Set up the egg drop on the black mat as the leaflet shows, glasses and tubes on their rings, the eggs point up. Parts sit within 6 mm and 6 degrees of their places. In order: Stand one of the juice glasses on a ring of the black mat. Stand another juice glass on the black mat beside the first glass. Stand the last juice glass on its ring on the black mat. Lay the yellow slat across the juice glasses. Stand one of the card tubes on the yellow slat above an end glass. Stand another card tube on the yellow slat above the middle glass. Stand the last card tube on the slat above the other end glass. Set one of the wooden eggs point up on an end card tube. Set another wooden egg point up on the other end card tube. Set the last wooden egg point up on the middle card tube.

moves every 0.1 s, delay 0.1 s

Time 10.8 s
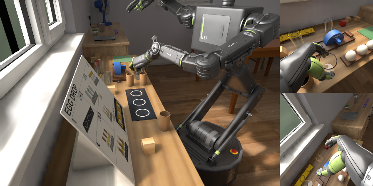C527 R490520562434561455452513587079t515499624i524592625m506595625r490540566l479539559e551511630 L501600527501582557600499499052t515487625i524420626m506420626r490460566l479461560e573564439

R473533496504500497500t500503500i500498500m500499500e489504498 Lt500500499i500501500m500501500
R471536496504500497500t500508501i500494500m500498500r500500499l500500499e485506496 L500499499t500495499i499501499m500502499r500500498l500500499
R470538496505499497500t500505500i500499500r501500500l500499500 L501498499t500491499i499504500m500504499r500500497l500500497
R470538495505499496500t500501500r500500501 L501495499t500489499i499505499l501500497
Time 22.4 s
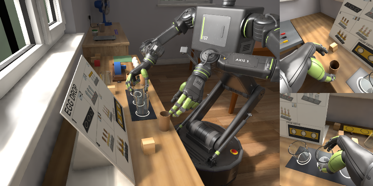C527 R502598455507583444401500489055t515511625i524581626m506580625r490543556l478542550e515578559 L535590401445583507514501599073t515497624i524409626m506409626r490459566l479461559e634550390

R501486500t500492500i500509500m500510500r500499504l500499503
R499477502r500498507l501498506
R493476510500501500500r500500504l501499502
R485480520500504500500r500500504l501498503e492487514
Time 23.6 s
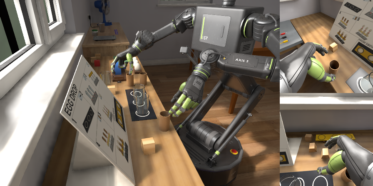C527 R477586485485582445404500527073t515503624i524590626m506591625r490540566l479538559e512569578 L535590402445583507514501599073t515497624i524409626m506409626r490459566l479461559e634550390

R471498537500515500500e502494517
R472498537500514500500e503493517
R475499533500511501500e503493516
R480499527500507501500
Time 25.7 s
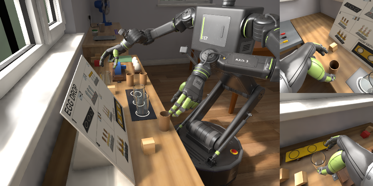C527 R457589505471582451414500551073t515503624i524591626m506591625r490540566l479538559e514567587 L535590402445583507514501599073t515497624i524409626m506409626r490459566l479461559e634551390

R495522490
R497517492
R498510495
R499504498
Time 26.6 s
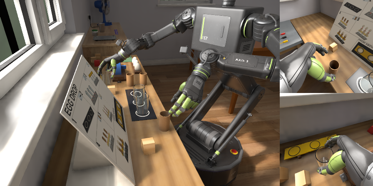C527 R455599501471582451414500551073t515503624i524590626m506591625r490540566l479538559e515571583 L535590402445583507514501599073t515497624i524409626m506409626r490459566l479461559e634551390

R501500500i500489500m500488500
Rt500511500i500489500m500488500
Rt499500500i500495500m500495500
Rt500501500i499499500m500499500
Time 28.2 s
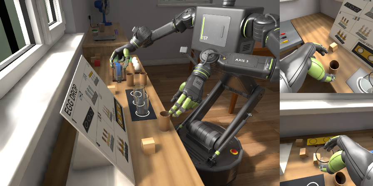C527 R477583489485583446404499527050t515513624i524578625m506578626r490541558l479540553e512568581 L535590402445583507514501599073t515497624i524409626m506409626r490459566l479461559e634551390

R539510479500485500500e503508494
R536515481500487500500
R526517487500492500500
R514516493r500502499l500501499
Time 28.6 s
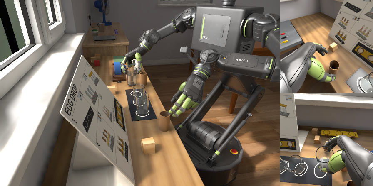C527 R496588480498583444400500503050t515513624i524578625m506578626r490542556l478541551e514572579 L535590402445583507514501599073t515497624i524409626m506409626r490459566l479461559e634550390

R506514497
R502512500
R501506501
R500501501
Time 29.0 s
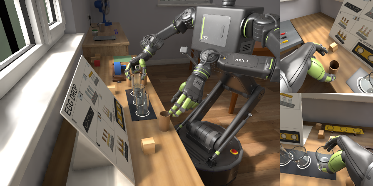C527 R498594478499583444400500502050t515513624i524578625m506578626r490543556l478542551e516575578 L535590402445583507514501599073t515497624i524409626m506409626r490459566l479461559e634550390

hold
hold
R500502500501500500500
R500506500
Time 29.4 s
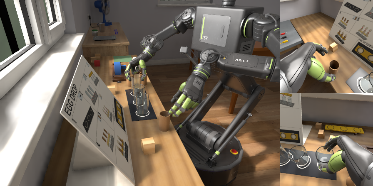C527 R498595478499583444400500502050t515513624i524578625m506578626r490543556l478542551e516575579 L535590402445583507514501599073t515497624i524409626m506409626r490459566l479461559e634550390

R501507500
R501506500
R501503500
R500501501
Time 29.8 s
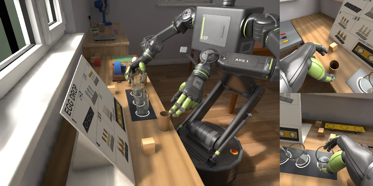C527 R498598478499583445400500502050t515513624i524578625m506578626r490543556l478542551e517576578 L535590402445583507514501599073t515497624i524409626m506409626r490459566l479461559e634550390

R500500501
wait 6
R501500501t500506500i499497500m500496500
R501501501t499500500i500499500m500499500
Rt500498500i500502500m500502500
R501500501t500496500i500504500m500504500
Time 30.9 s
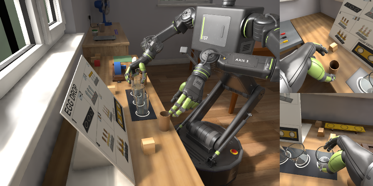C527 R498598478499583445400500502052t515512624i524579626m506579626r490543556l478542551e517576579 L535590402445583507514501599073t515497624i524409626m506409626r490459566l479461559e634550390

R501499500t500490500i500512500m500512500r500499502l500499501
R500495500t500490500i500512500m500512500r500496504l501498505
R500485500t500494500i500508500m500508500r500499505l500499504
R499475501r500499503l501498504e491489496
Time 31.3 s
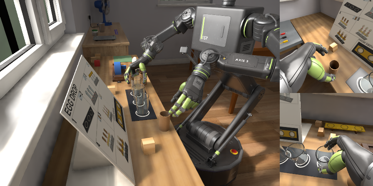C527 R498597478499583445400500502072t515503624i524591626m506590626r490541558l478540553e516576578 L535590402445583507514501599073t515497624i524409626m506409626r490459566l479461559e634550390

R493473503r500501505l501499504
R484477506501499500500i499499500l501499504
R469487511505498500500l500500504
R457496514508497500500r500500502l500500502
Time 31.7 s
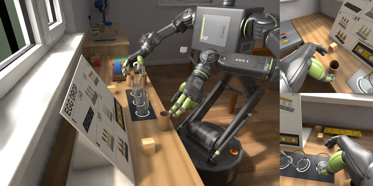C527 R493588480499584446400500501074t515502624i524591626m506591626r490541564l479539558e512569579 L535590402445583507514501599073t515497624i524409626m506409626r490459566l479461559e634550390

R451501515510496501500
R451504515511496501500
R451506516512496501500r500499501
R451507515512496501500
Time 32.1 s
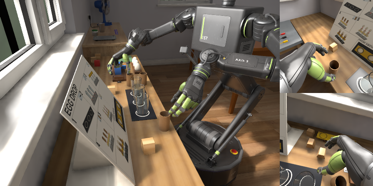C527 R471589486501592460400499495073t515503624i523591626m506591626r490541565l478539560e510563580 L535590402445583507514501599073t515497624i524409626m506409626r490459566l479461559e634550390

R452507515512495501500e491487490
R452507515512495501500e490486486
R451507515512496502500
R453508515511496502500
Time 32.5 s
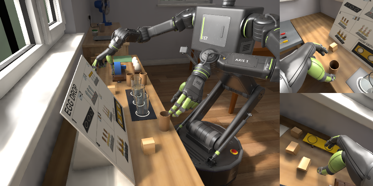C527 R449593493503597478401500488073t515503624i523591626m506591626r490540566l479539560e506558574 L535590402445583507514501599073t515497624i524409626m506409626r490459566l479461559e634550390

R459507513508497501500
R467506511505498501500
R480505507503499501500
R491504503
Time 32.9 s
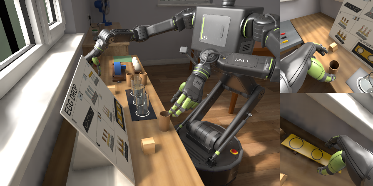C527 R432597499503599488401501483073t515503624i523591626m506591626r490540566l479539560e504556567 L534590402445583507514501599073t515497624i524409626m506409626r490459566l479461559e634550390

R497502501
hold
hold
hold
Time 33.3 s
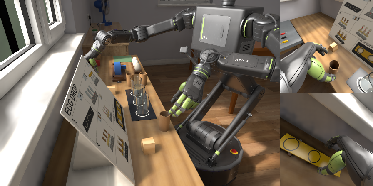C527 R431598499502599489401500483073t515503624i523591626m506591626r490540566l479539560e504556567 L535590402445583507514501599073t515497624i524409626m506409626r490459566l479461559e634550390

hold
hold
R501498500
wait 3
Ri500501500
Rt500497500i500505500m500502499r500500503l501500501
Rt500491500i499508500m499507500r499501525l501498514
Rt500487499i498513499m498512500r497526551l499510538
Rt500488498i498508499m498513500r497553552l495541547
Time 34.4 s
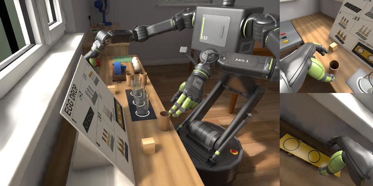C527 R431598499502599489401500484080t515499624i523595626m506593625r490539572l479538563e504556567 L535590402445583507514501599073t515497624i524409626m506409626r490459566l479461559e634550390

Rt500493499i499506499r498565531l492566528
Rr500545507l491556506
Ri500504499l498527495
Rr500507498l500509496
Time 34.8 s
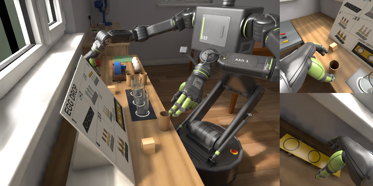C527 R431598499502599489401500483096t515487623i521603625m504606625r487600623l472595606e504556567 L535590402445583507514501599073t515497624i524409626m506409626r490459566l479461559e634550390

R501504499t500511502i500488501m500488500r500490499l502494503
R501513498500501500500t500517502i500486501l501492504
R501521498t500515501i500487500m500488500r500489500l501491504
R501523498t500502500i500502500m500501500l500496502
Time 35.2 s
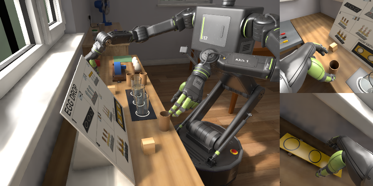C527 R431602498502599489401500484079t515500625i521592626m504596625r488595622l472596607e504558565 L535590402445583507514501599073t515497624i524409626m506409626r490459566l479461559e634550390

R502520498t500505500i500499500m500498500r500495500l500497501
R502514499t500501500i500498500m500499500
R501507500t500508500i500493500m500496500
Rt500509500i500494500m500497500
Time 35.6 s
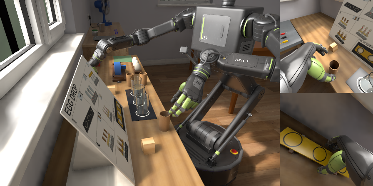C527 R431610497502599489401500484072t515505625i521590626m504593625r488590622l472592608e505561564 L535590402445583507514501599073t515497624i524409626m506409626r490459566l479461559e634550390

Rt500499500i499500500m500499500
Ri500502500m500497500l500499500
hold
Rt500509500i500489500m500488500r500488500l500485501
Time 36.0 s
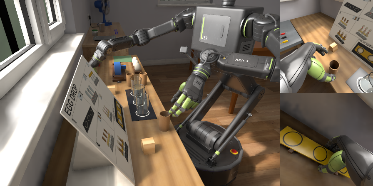C527 R431610497502599489401500484068t515507625i521588626m504591625r488590622l472591608e505561564 L535590402445583507514501599073t515497624i524409626m506409626r490459566l479461559e634550390

Rt500509500i500490500m500488500l500485501
Ri500490500m500488500r500488500l500487500
Ri500492500m500488500r500489500l500496500
Rt500501499i500499499m500501499r500500499l500501500
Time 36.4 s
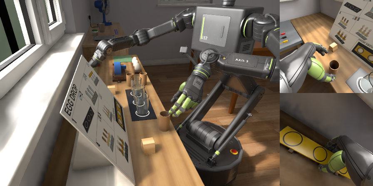C527 R431610497502599489401500484053t516511625i521579626m504579626r488578622l472575609e505561564 L535590402445583507514501599073t515497624i524409626m506409626r490459566l479461559e634550390

Rt500507499i500499499m500502499r500499500
Rt499512499i500499499m500503499
Rm500499500r500501500
R501498500t499511499i500494500m500495500r500499500l500498500
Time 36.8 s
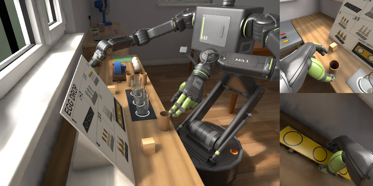C527 R431610497502599489401500484053t516511624i521579625m504580625r487578622l472577609e505561564 L535590402445583507514501599073t515497624i524409626m506409626r490459566l479461559e634550390

R501495500i500493500l500497500
R501489500r500499500
R500483501t500511499m500496499r500499500
R500483500t500511499
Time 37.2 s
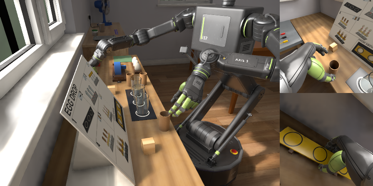C527 R431609497502599489401500484052t515512624i521579626m504579626r487579622l472575609e505560564 L535590402445583507514501599073t515497624i524409626m506409626r490459566l479461559e634550390

R501490500
hold
hold
hold
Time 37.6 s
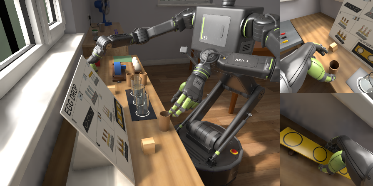C527 R431605497502599489401500484052t515512624i521579626m504579625r487579622l472574609e505559565 L535590402445583507514501599073t515497624i524409626m506409626r490459566l479461559e634550390

R503490500
R507481501
R517474502e499491515
R528472502
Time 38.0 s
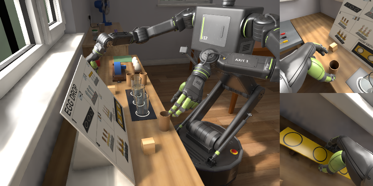C527 R433600498502599489401500484052t515512624i521579626m504579625r487579622l472574609e505558566 L534590402445583507514501599073t515497624i524409626m506409626r490459566l479461559e634550390

R538472502
R545476501499500500500
R548481500499499500500
R550484497
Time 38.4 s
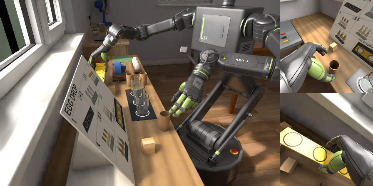C527 R450589498501599488401499484052t515512624i521579626m504579625r487579622l472574609e505556576 L535590402445583507514501599073t515497624i524409626m506409626r490459566l479461559e634551390

R550486492
R549487487500499499500
R547489481499499499500e497500489
R545491475
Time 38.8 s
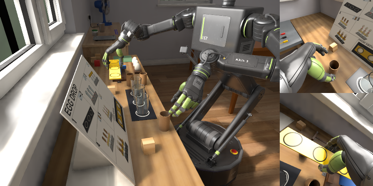C527 R471584495501599488401499483052t515512624i521579626m504579625r487579622l472574609e506556579 L535590402445583507514501599073t515497624i524409626m506409626r490459566l479461559e634551390

R541492469
R537493464500499500500
R533494460
R530495458499499499500
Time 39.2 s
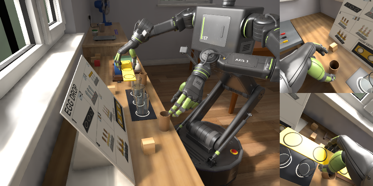C527 R488581481501599487402499482052t515512624i521579626m504579625r487579622l472574609e504558567 L535590402445583507514501599073t515497624i524409626m506409626r490459566l479461559e634550390

R526498457e501500454
R523501458499499500500e503498456
R518504466
R512507478
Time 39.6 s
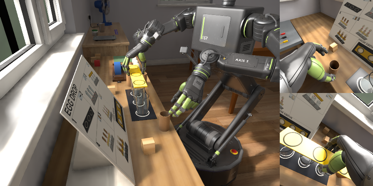C527 R499581461502599486402500481052t515512624i521579626m504579625r487579622l472574609e506559543 L535591401445583507514501599073t515497624i524409626m506409626r490459566l479461559e634551390

R506508490
R503508498
R500505501
hold
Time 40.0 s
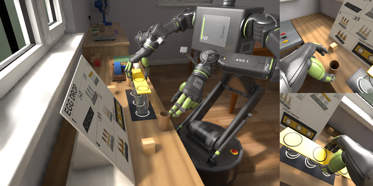C527 R501585458502599486402500481052t515512624i521579626m504579625r487579622l472574609e507560541 L535590401445583507514501599073t515497624i524409626m506409626r490459566l479461559e634551390

hold
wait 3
R500499502
hold
hold
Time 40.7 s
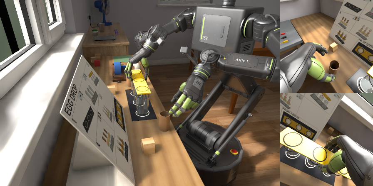C527 R501585458502599486402500481052t515512624i521579626m504579625r487579622l472574609e507561541 L535590401445583507514501599073t515497624i524409626m506409626r490459566l479461559e634551390

hold
R500504502 L495508502t500495500i500504500m500505500
R500510502 L490518503501500501500
R500513502t501511499i499494499m500496499r501498499 L488522503i500504500m500505500
R500511501 L489521503t500496500i500504500m500504500
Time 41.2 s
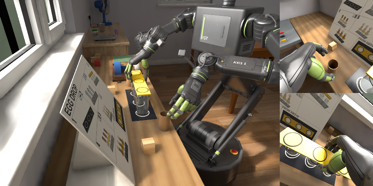C527 R501588459502599486402500481052t515512624i521579626m504579625r487579622l472574609e508563542 L532596402444582508514500599065t515493624i524412626m506413626r490459566l479461559e631554392

R500509501 L492516503i500504500
R500506501 L495511502t500497500i500501500r500500499
R501503501 Lt500499500i500502500r500501500
R501501501 Lt500496500m500503500r500500499
